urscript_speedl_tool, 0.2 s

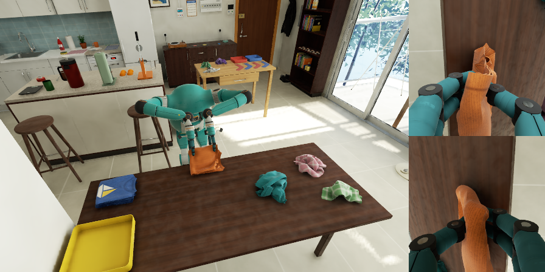R -112 863 1036, 10 83 -55, -17 56 81, 6, tips 0 -13 145, 12 10 147, -12 10 147. L 23 861 1069, 12 83 -54, 17 -55 -81, 3, tips 0 11 146, 12 -9 148, -12 -8 148. Base. Camera 959, -3 58 82, 100 5 0

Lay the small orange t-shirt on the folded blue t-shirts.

speedl(in_tool([0.000, -0.076, -0.062, -0.47, -0.02, 0.00]), a=5) # right
rq_move(255) # right
set_thumb([0.000, 0.005, -0.004]) # right
set_index([0.000, 0.000, 0.000]) # right
set_middle([0.000, 0.000, 0.000]) # right
speedl(in_tool([-0.001, 0.071, -0.061, 0.49, -0.01, 0.00]), a=5) # left
rq_move(255) # left
set_thumb([0.000, 0.000, 0.000]) # left
set_index([0.000, 0.000, 0.000]) # left
set_middle([0.000, 0.000, 0.000]) # left
set_base([0.000, 0.000, 0.00])
